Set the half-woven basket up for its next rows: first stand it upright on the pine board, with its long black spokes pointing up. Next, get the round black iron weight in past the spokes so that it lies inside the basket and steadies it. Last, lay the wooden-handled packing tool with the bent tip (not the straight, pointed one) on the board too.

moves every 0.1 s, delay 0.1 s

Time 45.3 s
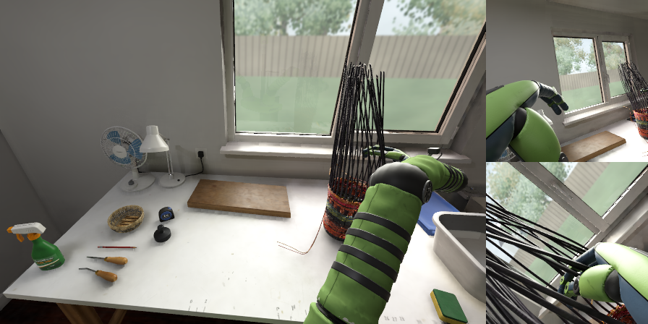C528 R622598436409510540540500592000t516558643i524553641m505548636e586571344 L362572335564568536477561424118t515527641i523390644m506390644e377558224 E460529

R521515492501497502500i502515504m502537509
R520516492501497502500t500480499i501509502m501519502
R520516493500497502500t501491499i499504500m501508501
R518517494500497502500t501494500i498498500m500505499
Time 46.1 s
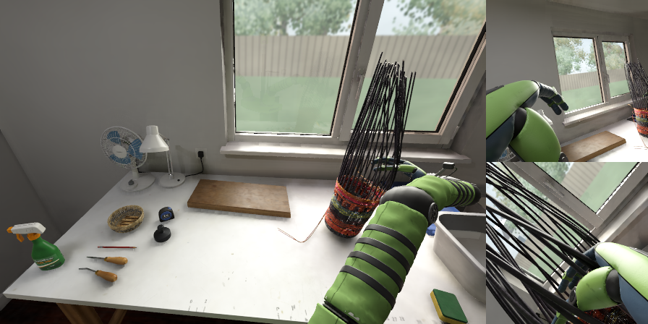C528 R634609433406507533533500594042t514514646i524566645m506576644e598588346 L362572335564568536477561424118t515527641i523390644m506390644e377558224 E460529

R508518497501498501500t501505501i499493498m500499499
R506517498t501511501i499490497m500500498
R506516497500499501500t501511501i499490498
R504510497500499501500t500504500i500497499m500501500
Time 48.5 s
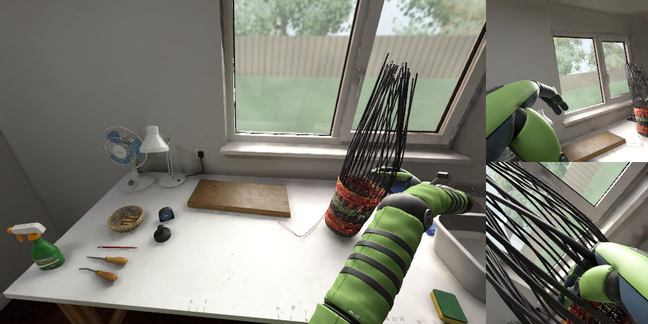C528 R632617433405506530530500595000t511545645i521540642m506554642e598591348 L362573335564568536477561424118t515527641i523390644m506390644e377558224 E460529

R500484498500500497500t506503500i500496499m500497500
R502483498499500496500t505502500i500497500m500499501
R504483497499500496500t505501500m500499501
R506483496499500496500t502500500i499499500
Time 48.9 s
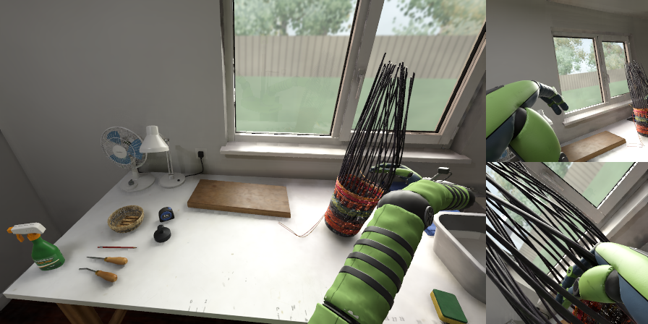C528 R632612433405509530530500595000t513542645i523539643m506552643e598589347 L362573334564568536477561424118t515527641i523390644m506390644e377558224 E460529

R508483496499500496500t502500500i499499500
R510484495499500496500t502500500
R511485495499500496500t503500500
R510486495499500497500t503499500i500500499
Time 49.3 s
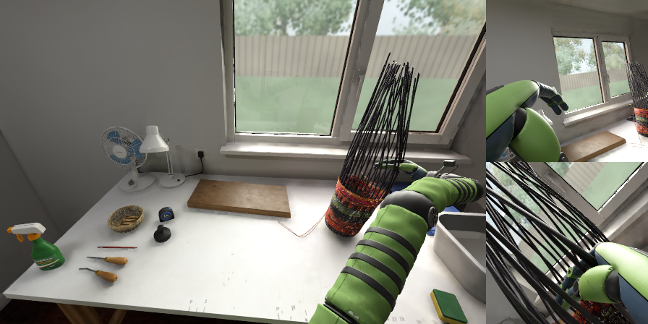C528 R635607432405514529530500595000t512540645i523539644m506552643e600589345 L362573334564568536477561424118t515527641i523390644m506390644e377558224 E460529

R509487495499500497500i500501500
R506491496
hold
Rt503492501i501511501m500498501
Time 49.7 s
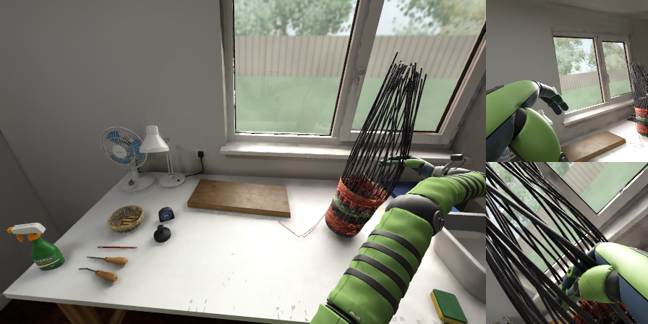C528 R638604431406517529530501596000t512540645i523540643m506552643e601591344 L362573335564568536477561424118t515527641i523390644m506390644e377558224 E460529

Ri501514501
Ri501515501
Ri499509500m501499500
hold
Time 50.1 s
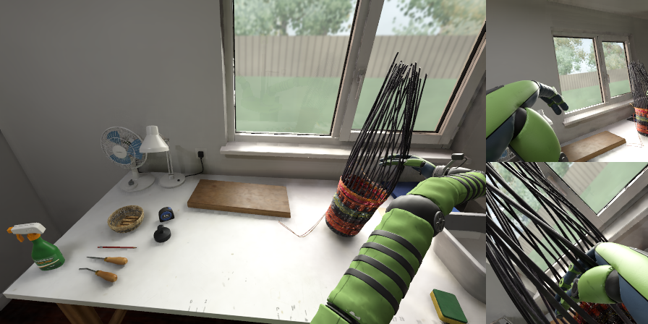C528 R638604432406517529530501596004t515533646i524554644m506550644e602591344 L362573335564568536477561424118t515527641i523390644m506390644e377558224 E460529

Ri499500500
R495499500i500498500
R490498502i500497500
R482498504i500496500m500500499
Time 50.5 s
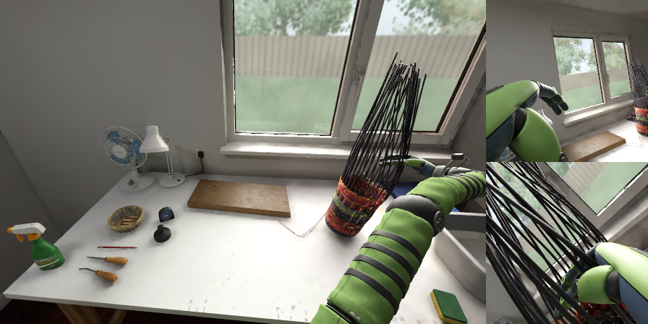C528 R637604432406517529530501595004t515533646i523555644m507549644e600589345 L362573335564568536477561424118t515527641i523390644m506390644e377558224 E460529

R477498505i500496500
R474497505m499501500
R473498505i500497500m499501500
R474497506
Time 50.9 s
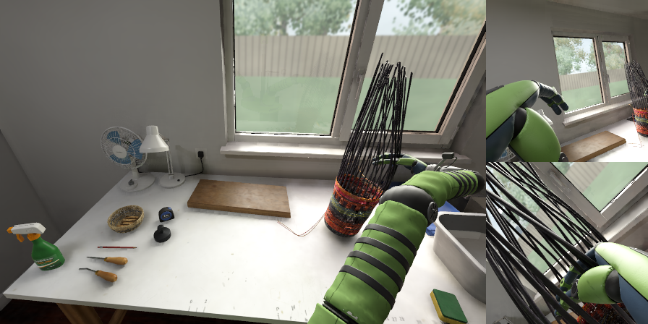C528 R630604434406517529530500595003t515533646i523551644m506549643e594582346 L362573335564568536477561424118t515527641i523390644m506390644e377558224 E460529

R475497506m500501500e480483505
R479494505500500499500i501499500e483486503
R485491503e486488501
R492486500500500498500
